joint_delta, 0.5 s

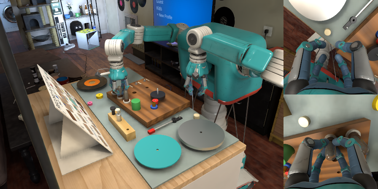R joints 106 21 -76 55 -80 93 13, 558 -17 73, 0 0 -100, -73 -69 0, 14, tips 0 -14 121, 14 0 122, 0 14 122, -14 0 122. L joints 100 80 -60 133 -62 95 84, 325 240 137, 0 -1 -100, 100 9 0, 32, tips 0 23 123, 22 0 123, 0 -22 123, -23 0 123. Torso joints 275. Base. Camera 823 894 584, -33 -81 -49, -91 41 -6

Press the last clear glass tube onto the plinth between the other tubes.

R500501501500500501499507t500497500i503500500m500503500r497500500 L500500500500499500500501t500500500i500500500m500499500r500500500 B500500500
